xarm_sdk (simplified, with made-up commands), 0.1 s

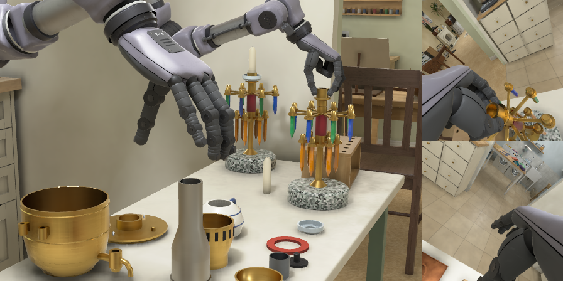R 600 -440 332, 0 0 -100, 100 0 0, 96, tips 15 -12 123, 26 105 124, 5 106 125, -16 106 122, -40 102 103. L 498 404 281, -1 1 -100, -90 -43 0, 21, tips 15 -28 124, 22 -64 125, 5 -65 125, -12 -42 56, -28 -40 51. Base. Camera 989 -1107 506, -45 86 -22, 88 47 1
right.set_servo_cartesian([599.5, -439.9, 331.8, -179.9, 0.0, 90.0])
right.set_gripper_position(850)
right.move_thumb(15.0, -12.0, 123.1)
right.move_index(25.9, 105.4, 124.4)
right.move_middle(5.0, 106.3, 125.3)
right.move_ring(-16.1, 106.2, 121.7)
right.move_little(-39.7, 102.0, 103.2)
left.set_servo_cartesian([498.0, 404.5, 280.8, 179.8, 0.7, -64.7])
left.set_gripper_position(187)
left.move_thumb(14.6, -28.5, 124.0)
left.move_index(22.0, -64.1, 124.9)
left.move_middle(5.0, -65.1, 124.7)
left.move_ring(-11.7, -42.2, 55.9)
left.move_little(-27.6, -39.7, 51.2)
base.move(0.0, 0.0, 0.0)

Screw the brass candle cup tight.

right.set_servo_cartesian([599.9, -439.9, 332.1, -180.0, 0.0, 90.0])
left.set_servo_cartesian([498.4, 404.3, 280.7, 179.8, 0.1, -91.6])
left.set_gripper_position(54)
left.move_thumb(16.6, -47.3, 118.1)
left.move_index(21.1, -55.5, 122.3)
left.move_middle(5.0, -56.4, 121.7)
left.move_ring(-11.6, -42.2, 55.9)
left.move_little(-27.4, -39.8, 51.1)
base.move(0.1, 0.0, 0.0)
